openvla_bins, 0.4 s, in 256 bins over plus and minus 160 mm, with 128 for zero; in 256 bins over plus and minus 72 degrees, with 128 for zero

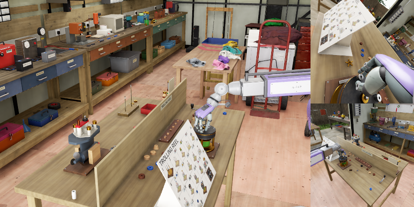R 251 136 1763, 1 93 37, -90 17 -40, 21, tips 15 30 122, 24 65 123, 7 65 123, -8 31 74, -18 32 67. Base. Camera 907, 0 -93 -36

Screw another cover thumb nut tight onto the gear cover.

127 128 128 128 63 103 25 128 132 128 128 122 128 128 123 128 128 128 130 128 128 131 128 128 128
